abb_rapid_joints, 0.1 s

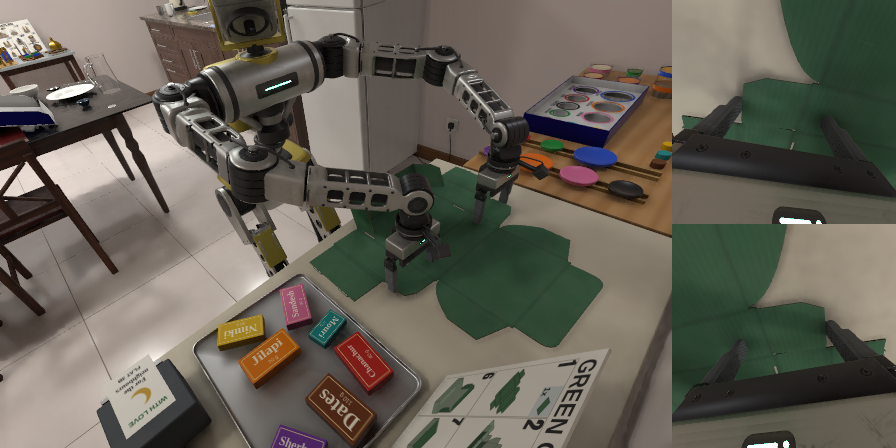R joints 81 3 -98 52 -91 77 -129, 542 -11 20, 0 3 -100, -3 -100 -3, 110. L joints 82 40 -99 65 -88 74 -156, 548 293 19, 0 -3 -100, -2 -100 3, 110. Torso joints 364. Base. Camera 864 -435 604, -62 45 -64, 65 75 -10
T_ROB_R: MoveAbsJ [81.1,3.0,-97.8,51.8,-91.0,76.8,-129.0], vmax, fine, tool0;
T_ROB_R: g_MoveTo 110.0;
T_ROB_L: MoveAbsJ [82.4,40.0,-99.2,64.7,-87.7,74.1,-156.4], vmax, fine, tool0;
T_ROB_L: g_MoveTo 110.0;
Set_torso [364.3];
Set_base [0.0,0.0,0.0];

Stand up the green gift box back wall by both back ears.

T_ROB_R: MoveAbsJ [80.6,3.5,-97.6,52.3,-90.9,75.9,-129.3], vmax, fine, tool0;
T_ROB_R: g_MoveTo 109.9;
T_ROB_L: MoveAbsJ [81.9,39.9,-98.9,64.3,-87.0,73.6,-157.2], vmax, fine, tool0;
Set_base [0.0,0.1,0.0];
